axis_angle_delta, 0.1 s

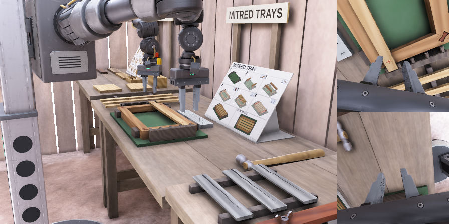R 344 -431 186, 0 0 -100, -99 16 0, 32. L 482 147 128, 0 0 -100, -72 69 0, 40. Base. Camera -176 -1259 434, 46 85 -26, 88 -47 0

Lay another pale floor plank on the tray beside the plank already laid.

right position: 0.0 0.0 0.0; rotation: -0.98 -0.16 0.08 0.1
left position: 0.0 5.7 0.6; rotation: 0.01 0.00 -1.00 12.9
base: 0.0 0.0 0.0
